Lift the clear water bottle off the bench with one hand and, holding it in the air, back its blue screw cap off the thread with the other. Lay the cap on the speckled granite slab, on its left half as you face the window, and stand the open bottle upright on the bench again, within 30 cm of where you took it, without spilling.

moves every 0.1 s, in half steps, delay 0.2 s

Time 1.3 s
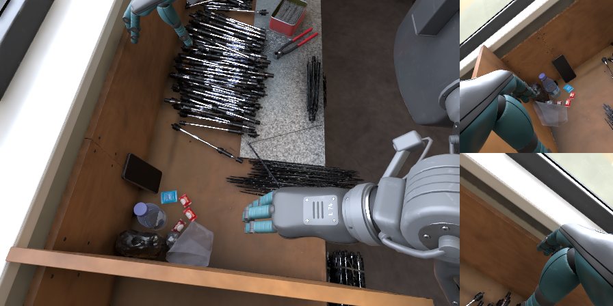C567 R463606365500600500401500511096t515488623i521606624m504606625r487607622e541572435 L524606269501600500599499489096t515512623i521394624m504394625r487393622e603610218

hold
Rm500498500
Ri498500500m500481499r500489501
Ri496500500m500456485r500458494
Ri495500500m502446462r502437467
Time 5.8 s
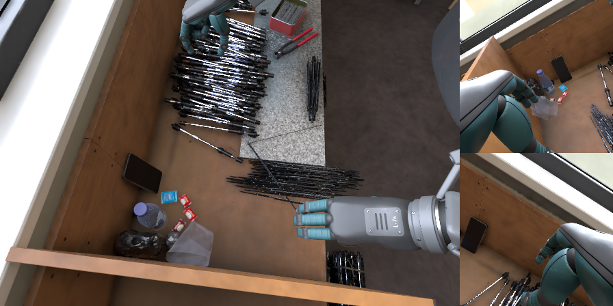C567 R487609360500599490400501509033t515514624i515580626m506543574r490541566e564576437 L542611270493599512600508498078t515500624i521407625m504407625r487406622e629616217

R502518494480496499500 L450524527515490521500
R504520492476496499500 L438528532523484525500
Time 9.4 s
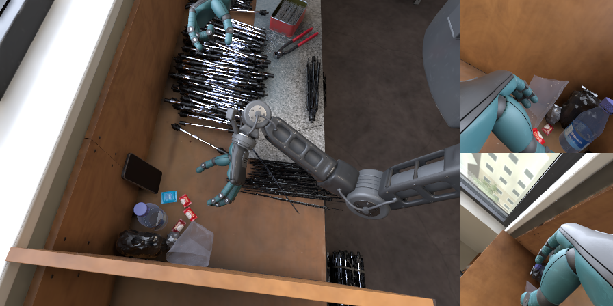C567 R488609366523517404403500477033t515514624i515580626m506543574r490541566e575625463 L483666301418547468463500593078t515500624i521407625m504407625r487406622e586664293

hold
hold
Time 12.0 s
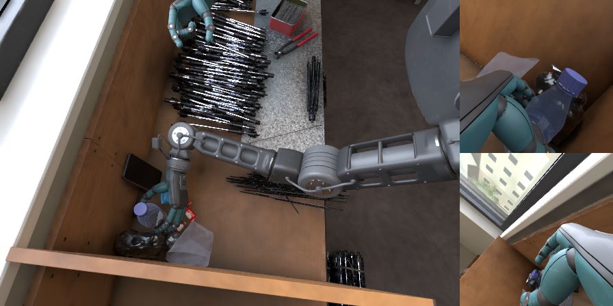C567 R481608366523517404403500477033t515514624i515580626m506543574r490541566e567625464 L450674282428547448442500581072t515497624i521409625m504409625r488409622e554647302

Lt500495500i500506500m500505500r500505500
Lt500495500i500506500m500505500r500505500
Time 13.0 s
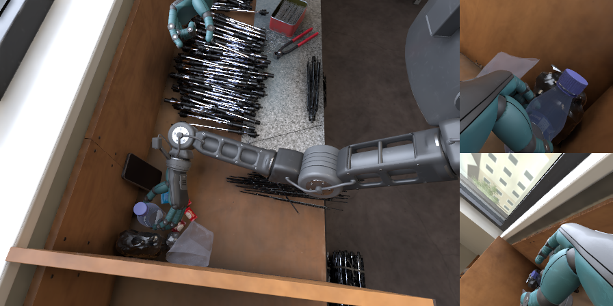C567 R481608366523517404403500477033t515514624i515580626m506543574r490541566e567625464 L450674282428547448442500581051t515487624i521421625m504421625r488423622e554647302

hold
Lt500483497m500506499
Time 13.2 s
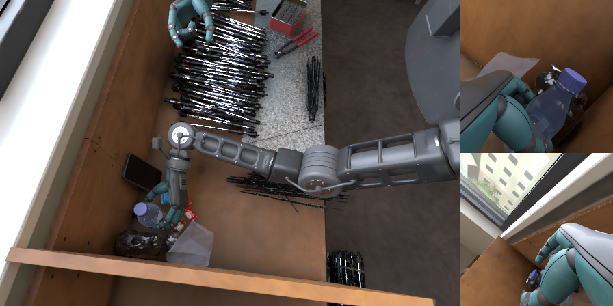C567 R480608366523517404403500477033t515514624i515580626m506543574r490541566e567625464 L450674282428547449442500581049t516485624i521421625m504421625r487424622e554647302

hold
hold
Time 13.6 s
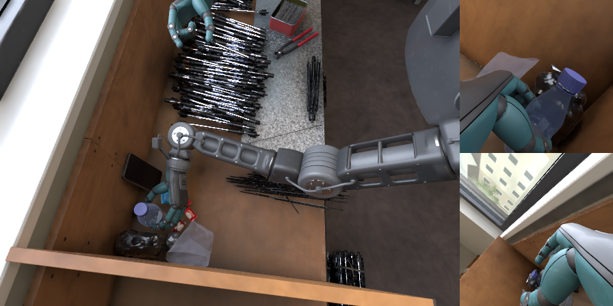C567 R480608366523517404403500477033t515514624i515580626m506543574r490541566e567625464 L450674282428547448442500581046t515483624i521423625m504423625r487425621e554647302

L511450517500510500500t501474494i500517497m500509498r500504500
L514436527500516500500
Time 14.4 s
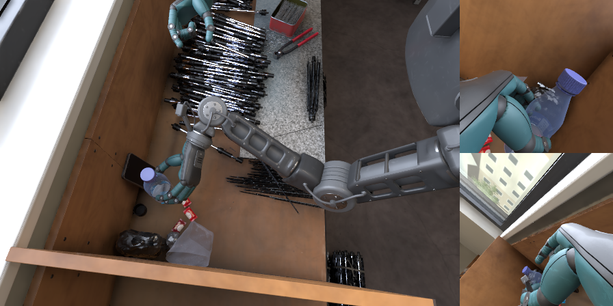C567 R481608366523517404403500476033t515514624i515580626m506543574r490541566e567625464 L459655299416547472468500595043t515483624i521425625m504424625r488426621e565656296

L541456579500536500500
L543456587500530500500e516508505
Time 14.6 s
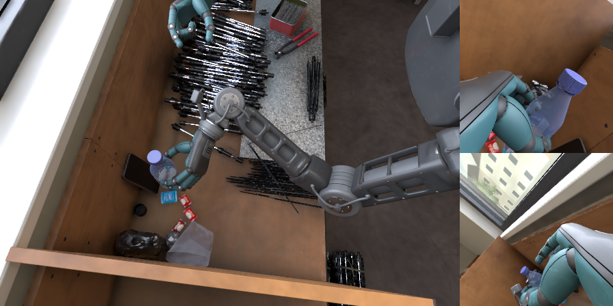C567 R481608366523517404403500477033t515514624i515580626m506543574r490541566e567625464 L463650307413547485483500599043t515483624i521425625m504424625r488426621e570659294

L545460593500524500500e507504516
L545460591500518502500e502502530
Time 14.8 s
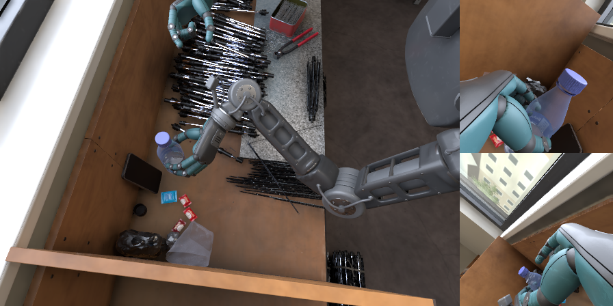C567 R481608366523517404403500476033t515514624i515580626m506543574r490541566e567625464 L467645316412547496496500600043t515483624i521425625m504424625r488426621e573661293

L543464589500514502500e502500536
L541466585500514500500e498496538
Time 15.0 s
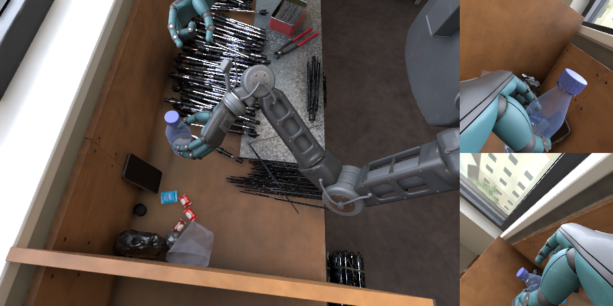C567 R481608366523517404403500477033t515514624i515580626m506543574r490541566e567625464 L472641326412547503504500600043t515483624i521425625m504424625r488426621e574662295

L536470572500512500500e498496534
L530476560500510500500e498496530
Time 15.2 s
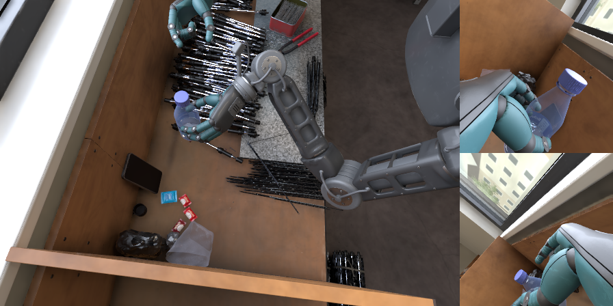C567 R481608366523517404403500476033t515514624i515580626m506543574r490541566e567625464 L477637335412547508509500600043t515483624i521425625m504424625r488426621e574662299

L523482547500508500500e496496526
L518484537500506500500e497496520
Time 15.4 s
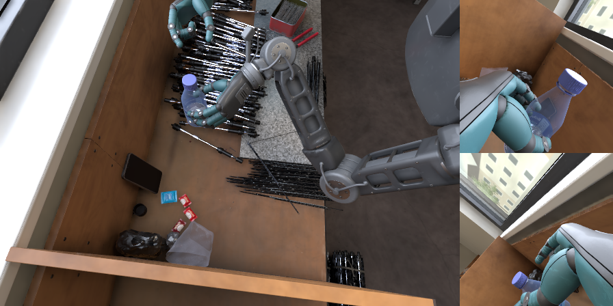C567 R481608366523517404403500477033t515514624i515580626m506543574r490541566e567625464 L481634343413547511513500599043t515483624i521425625m504424625r488426621e574661302

L509490521
hold
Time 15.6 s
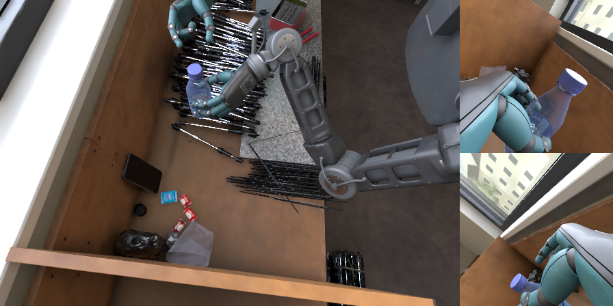C567 R481608366523517404403500477033t515514624i515580626m506543574r490541566e567625464 L483633348413547514515500599043t515483624i521425625m504424625r488426621e574661305

L500500500
hold
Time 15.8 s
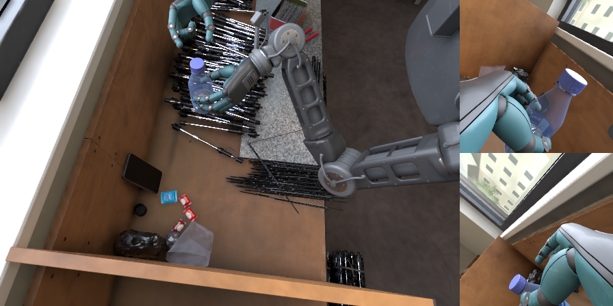C567 R481608366523517404403500477033t515514624i515580626m506543574r490541566e567625464 L484632349413547514516500599043t515483624i521425625m504424625r488426621e573660306

R500500498i500499500
R505504482498506500500t501511499i501489499m500500499r500500499
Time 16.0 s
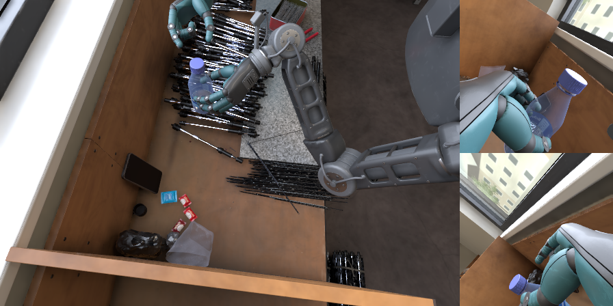C567 R481608366523517404403500477033t515514624i515580626m506543574r490541566e567625464 L484632349413547514516500599043t515483624i521425625m504424625r488426621e573660307

R510506463496512500500t500503500i500497500m500501500r500500501
R515508447494516498500t501515498i502485497m500500499r500500499
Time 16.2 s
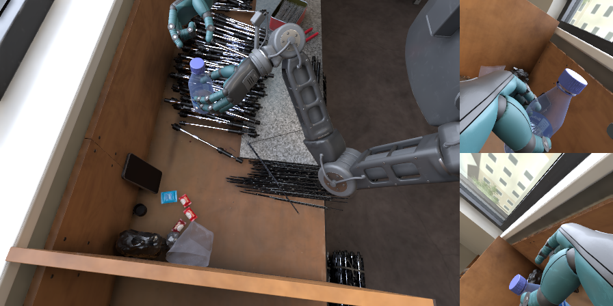C567 R480608366523517404403500477032t515514624i515579626m506543574r490541566e567625464 L484632349413547514516500599043t515483624i521425625m504424625r488426621e573661307

R516508439492516498500t500497500i500503500m500500501r500500501
R513508443
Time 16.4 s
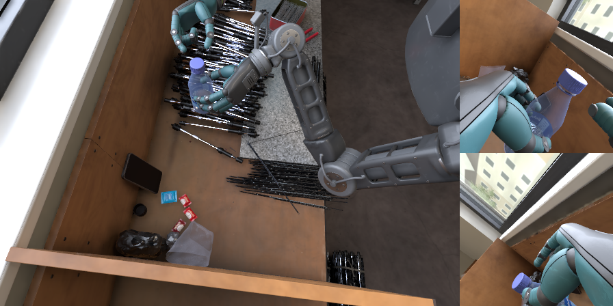C567 R482609361518515403402500482024t515520624i515574625m506544574r490541566e568626464 L484632349413547514516500599043t515483624i521425625m504424625r488426621e573661307

R509506452498504500500t499493501
R504502466
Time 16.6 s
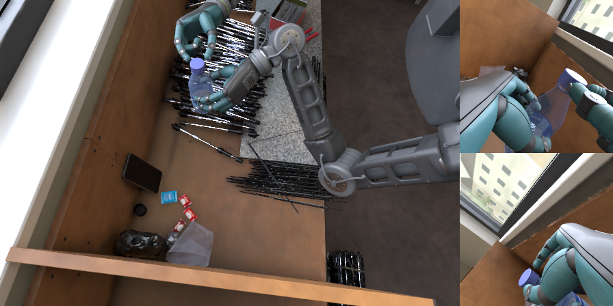C567 R483610354512512402401500487020t516522624i516571625m506544574r490541566e567625464 L484632349413547514516500599043t515483624i521425625m504424625r488426621e573661307

R503502478
hold
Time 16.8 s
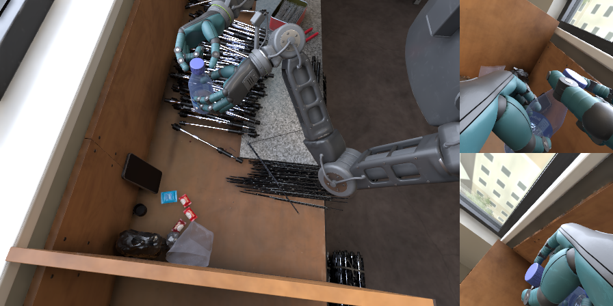C567 R484610350511512401401500488027t515518624i516576625m506544575r490541566e566624463 L484632349413547514516500599043t515483624i521425625m504424625r488426621e573661307

hold
hold
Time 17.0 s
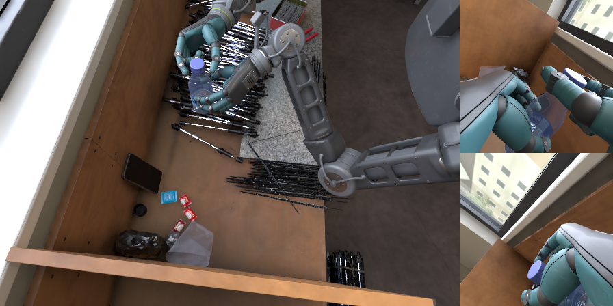C567 R484611348511512401401500489028t515517624i516576625m506544574r490541566e565623462 L484632349413547514516500599043t515482624i521425625m504424625r488426621e573661307

Rt500506500i499496500 Lt503462487i499523494m501512497r500505500
Lt505453480i499528491m501515495r500506499
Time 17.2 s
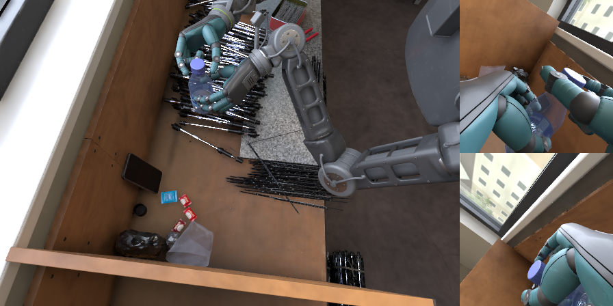C567 R484611348511512401401500489028t515517624i516576625m506544574r490541566e565623462 L484632349413547514516500599043t515482624i521425625m504424625r488427621e573661307

Rt500505500i500496500 Lt505452480i499529491r500507499
Rt500504500i500495500 Lt505452479i499531490m501517495
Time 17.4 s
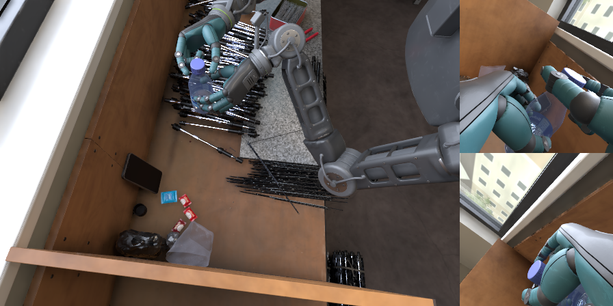C567 R484611348511512401401500489024t515520624i515574625m506544574r490541566e565623462 L484632349413547514516500599042t515482624i521425625m504425625r488427622e573661306

Rt500504500 Lr500507499
Rt500504500i500495500
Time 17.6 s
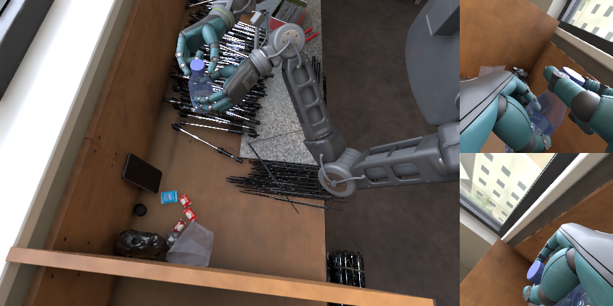C567 R484611348511512401401500489020t515523624i515572625m506544574r490541566e565623462 L484632349413547514516500599040t516480624i520425625m504425625r487427622e573661306

Rt500504500i500495500
Rt500504500i500495500 Lr501507498
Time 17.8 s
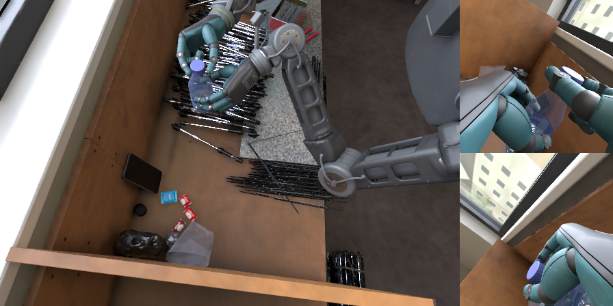C567 R484611348511512401401500489016t515526624i515569625m506544574r490541566e565623462 L484632349413547514516500599040t516480624i519425625m504425625r487428622e573661307

Rt500504500i499500500
Rt500508498i501490498m500500499r500500499
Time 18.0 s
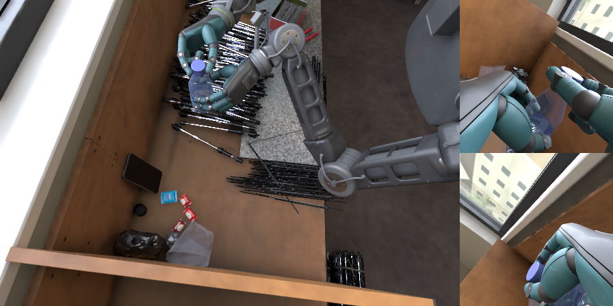C567 R484611348511512401401500489013t515528624i515567626m506544574r490541566e564623462 L484632349413547514516500599040t516480624i519425625m504426625r487428622e573661307

Rt503526490i505472489m500500497r500500497
Rt505540479i509458477
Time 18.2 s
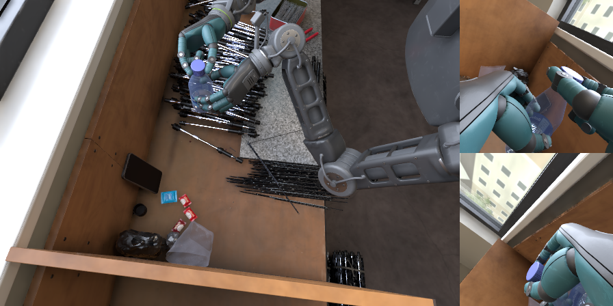C567 R484611348511512401401500489012t515529625i515568626m506544574r490541566e564623462 L484632349413547514516500599040t516480624i519425625m504426625r487429621e573661306

R500500500500496500500t506543476i508456473m500500497r500500497 L500500500500504500500t503452479
R500500502500492500500m500500497r500500497 L500500500500508500500
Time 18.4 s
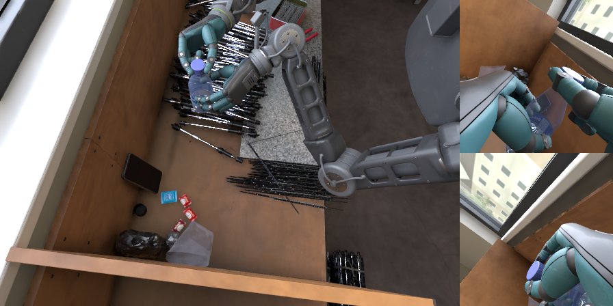C567 R484611348511512401401500489007t516532624i518564625m506544572r490541564e564623462 L484632349413547514516500599040t516481624i519426625m504426625r487429621e573661306

R500500506500484500500i508459475m500500497 L502500500502516500500
R502500508500476500500t505538478i508460476m500500497r500500497 L502500500502524500500
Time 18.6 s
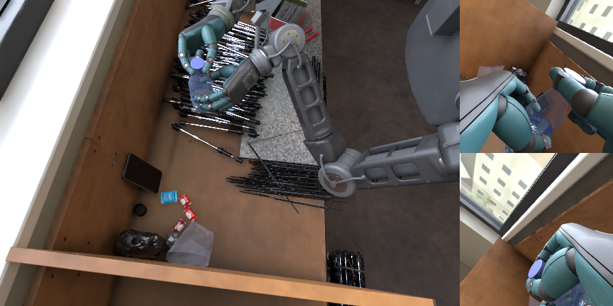C567 R484611348513512402401500487003t516535622i516562624m506544570r490541563e564623461 L484632350413547516518501598040t515481624i519426625m504426625r487428621e573661306

R504498508500470500500m500500497 L502502500500530498500
R503498510500470500500m500500498r500501497 L502502502500532500500e505506448
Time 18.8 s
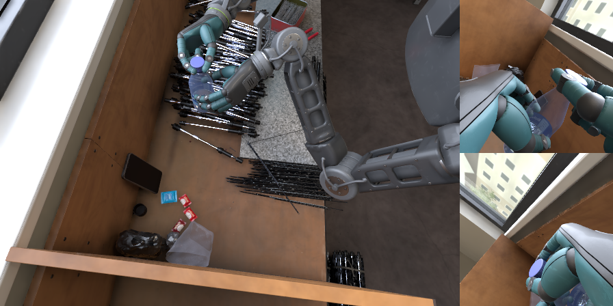C567 R484611348520512403402500480002t517536622i516561623m506545567r490541561e565626459 L484632350414547522525500597040t515481624i519426625m504426625r487428621e574661304

R503498512500468500500i507462478m500500498r500501497 L500500502502532500500e494498434
R503498510500468500500 L500500502502534500500t504451478i501528491m500514496r500505499e494494432
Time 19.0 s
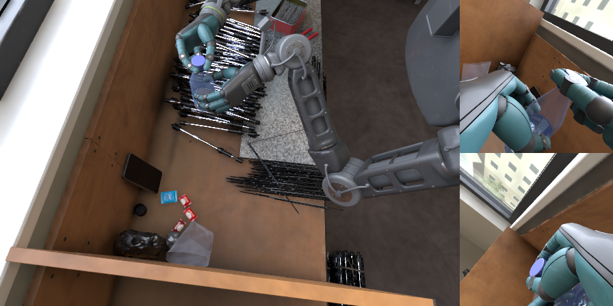C567 R485611349531512406405501469001t517537622i517559623m506545564r490541559e564628456 L485632351418547531535501594040t515482624i519427625m504426625r487428621e576662301

R503496510500468500500t504537478i507466479r500501498 L500500502502534498500
R505496510500466500500 L500502502502534498500e518504459
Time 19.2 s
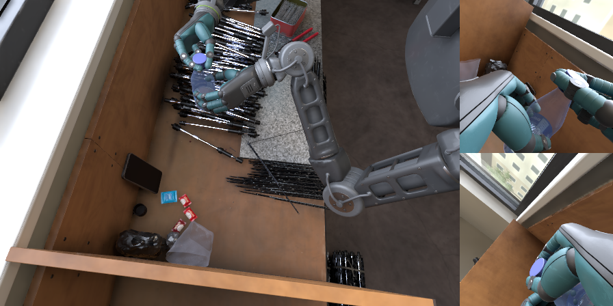C567 R486611350541512410409501459000t517537622i517557622m506546560r490542557e563629453 L485632352421547540546501589040t515482624i519427625m504427625r487429621e575662294

R507496510500464500500 L502502504502534498500
R505496510498464500500 L502502504502536500500
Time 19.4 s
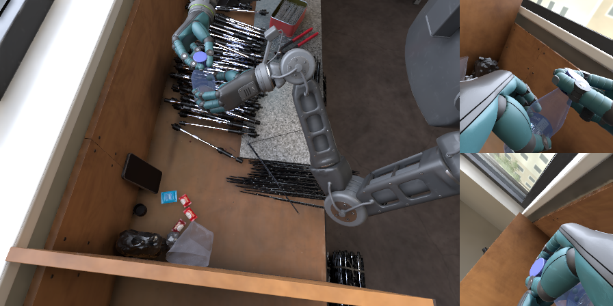C567 R487611351550512414414501450000t518536622i517556622m506545558r490542556e561629449 L485632352427548549556501583040t515483625i521427625m504427624r487429621e575662288

R506496508498464500500i507468481r500501500 L498502502502536500500
R506496508500464500500 L498502502502536498500i499526492m501512498r500503501
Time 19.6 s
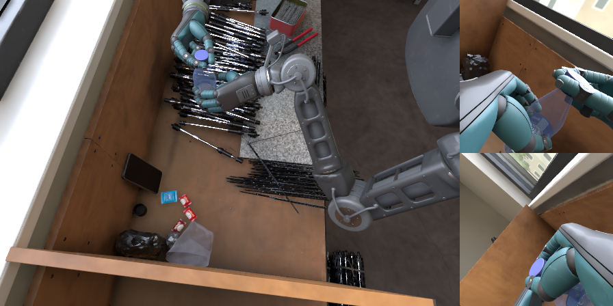C567 R488611353560512421420501440000t518536622i517555622m506544557r490543556e558627446 L486632354433548556564501576040t516483625i521428625m504428624r487430620e577662285

R508496508500468500500 L500502504504532498500
R506496506500476500500e481480455 L500502502504524500500
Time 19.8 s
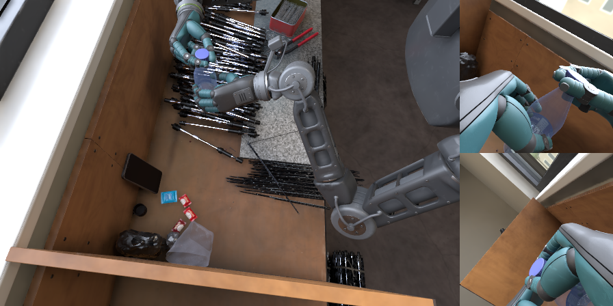C567 R488611354568512428427500431000t519536622i517555622m506544557r490543556e555624441 L486632354440548564573501568040t516483625i521428625m504428624r487430620e577662281

R506498504500484500500 L500502500502516500500i498527491m500513496r501506499
hold
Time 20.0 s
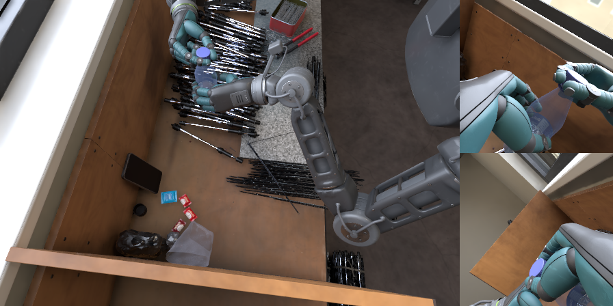C567 R489611355575512435434500425000t518536622i517555623m506545558r490543556e552621437 L486631355446548570579500561040t514482624i522427625m504427625r487428622e577661277

hold
hold
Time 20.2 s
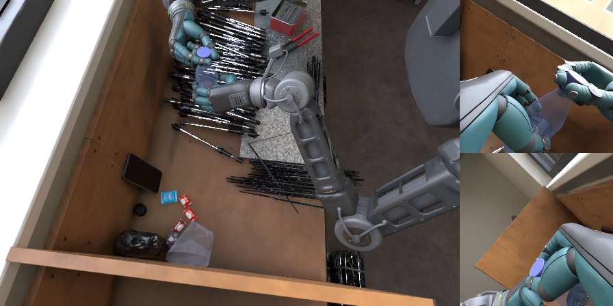C567 R490611355577513438438499422000t518536622i517555623m506545558r490544556e551620433 L487631355450547572582501557040t514482624i521427625m504427625r487428622e577660274

hold
Rt500521491i503482492m500500502 Lt504455482i500524492m501512496r500506499
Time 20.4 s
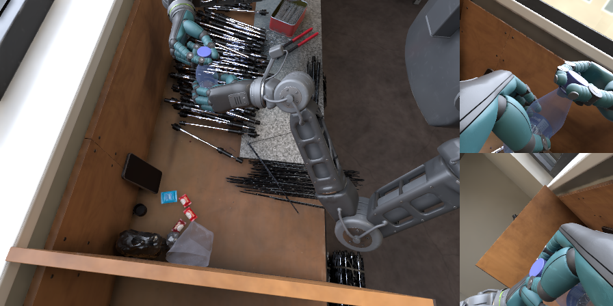C567 R490611355578513438438499422000t518536622i517555623m506545558r490544556e551619433 L487631356450547572582501557040t514482624i521427625m504427625r487428622e577660274

Rt500501500i500499500m500500501 Lt503459485i500522494m500510497r500505499
Rt500498500i499502500 Lt503462487i499520495
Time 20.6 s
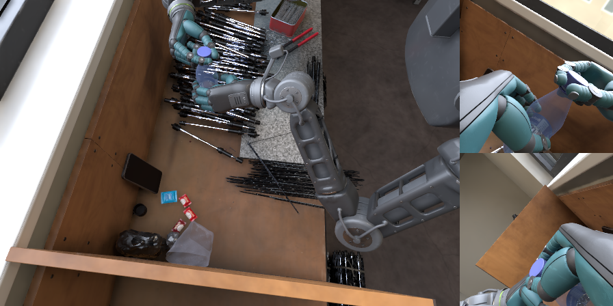C567 R490611355578513438438499421000t518536622i517555623m506545558r490544556e551619433 L487631355450547573582501557040t514482624i521427625m504427625r487428622e577660274

R500498500500500498500t500497500i497504500 Lt503464488i499518495m500509498r500504499
Rt499489500i498511500m500499502r500499502 Lt503465489
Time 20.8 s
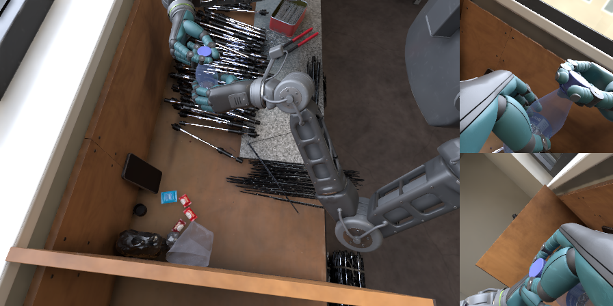C567 R490611355578513439438500421003t518534623i519557624m506545559r490544556e551619433 L487631355450547573582501557041t514482624i522427625m504426625r487428622e577660274

R500498500t498479501i497522501m500498508r500499505 L498502498t503466490i499517495m500509498
Rt498484501i498524501m500498513r500499505 Lt503467491i499517496m500509498
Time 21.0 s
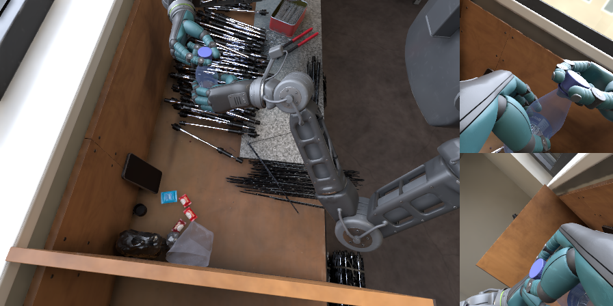C567 R490611355578512439438500421006t517532623i517560624m506545559r490543556e551619433 L487632355450547573582501557041t514483624i522427625m504426625r487427622e577660274

Ri499511501m500499508r500499505 Lt503468491
Ri500500501m500501506r500499505
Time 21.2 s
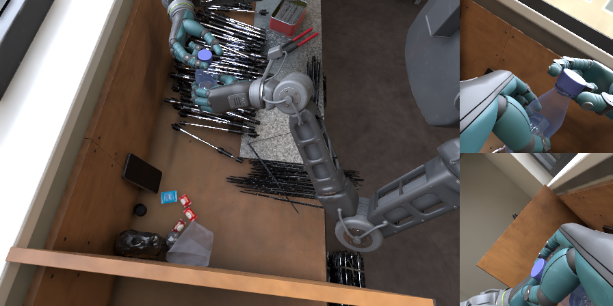C567 R490610355578512439438500421026t516518624i515575625m507543564r490542559e551619433 L486632355450547573582500557042t514482624i521426625m504425626r487427622e577660274

Rm500500503r500499504 Lt503469491r501503500
R498502502502502502500m500500503r500499503 L500500500500498500500
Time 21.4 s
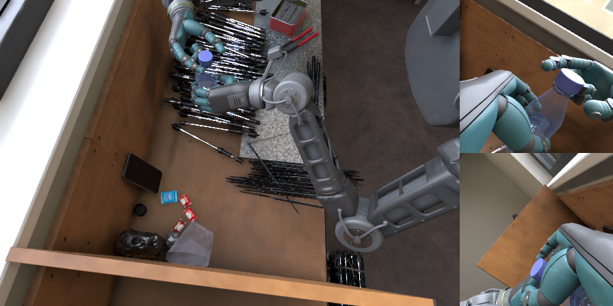C567 R490610355578512439438500421034t515514624i515583625m507543570r490542562e551619433 L486632355450547573582500557042t514482624i522426625m504425626r487427622e577660274

R494500504506502504500m500501503e500498498 L500500500500496500500t503469492i499517496
R488498507511506511500m500501502 L500502500500492500500r501504499
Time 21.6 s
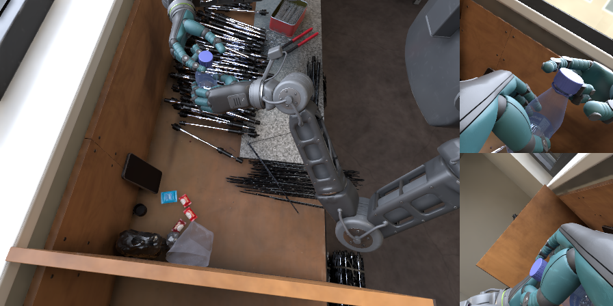C567 R490611355578512439438500422033t515514624i515580626m507543573r490541565e551619433 L486632355450547573582500557042t514482624i522426625m504425626r487427622e577660274

R481496511517512519500 L500506498500488500500
R479494517523520525500m500500499 L500508498500484500500e503506518
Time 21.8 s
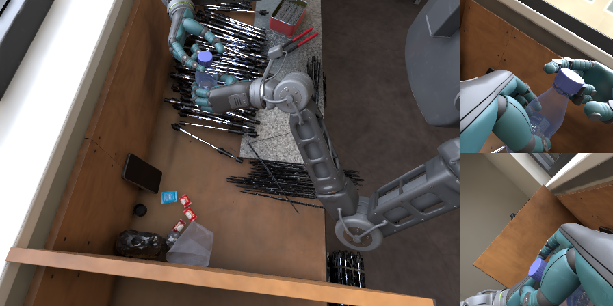C567 R489611356577516438437501422033t515514624i515580626m507544575r490540566e551619433 L486632355448547572581500558042t514482624i522426625m504425626r487427622e578660274

R483488517530526530500 L500508500500478500500e501506524
R491486513538536532500 L500508498500474500500
